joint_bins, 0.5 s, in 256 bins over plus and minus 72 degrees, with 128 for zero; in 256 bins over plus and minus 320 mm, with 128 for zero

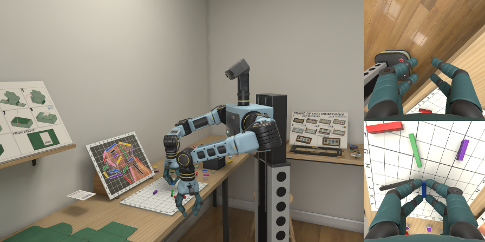R joints 72 19 -85 91 -107 90 -83, 449 -18 49, 0 -1 -100, 90 -43 0, 5, tips 19 -11 130, 19 10 131, -19 10 131, -19 -10 130. L joints 106 72 -122 105 -89 73 29, 441 360 67, -1 -1 -100, 100 -4 -1, 25, tips 19 21 131, 19 -21 131, -19 -21 131, -19 20 131. Torso joints 656. Base. Camera 637 1364 585, -18 -97 -15, -98 18 -4

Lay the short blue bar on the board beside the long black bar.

125 127 126 125 126 124 127 0 128 127 128 128 129 128 128 129 128 128 127 129 128 128 128 128 128 128 128 58 128 128 128 128 128 128 128 128 128 128 128 128 128 128 128 128
